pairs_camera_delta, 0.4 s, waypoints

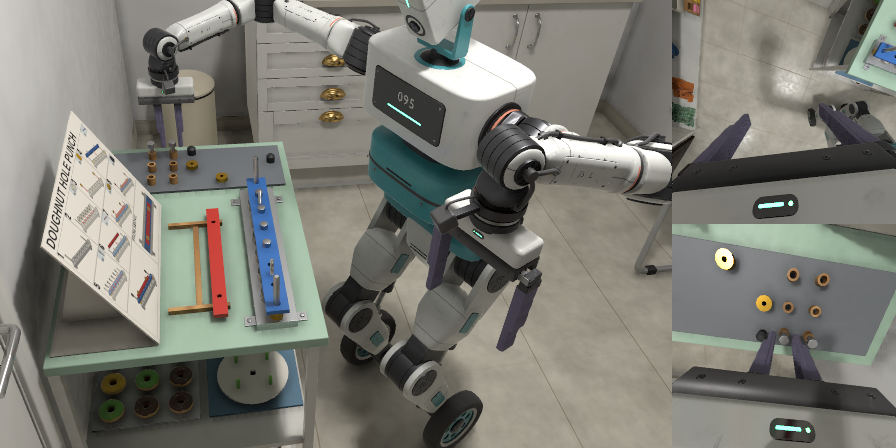R -413 -209 1651, -6 77 64, -98 7 -18, 30. L 188 120 927, -6 77 64, -61 -53 59, 128. Base. Camera 972, 6 -77 -64

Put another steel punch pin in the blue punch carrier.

R: position x=+0 y=+0 z=+0 rotation rx=-0.1 ry=+0.1 rz=+0.0 grip=-17 | L: position x=+0 y=+0 z=+0 | base forward=+0 left=+0 turn_left=+0.0
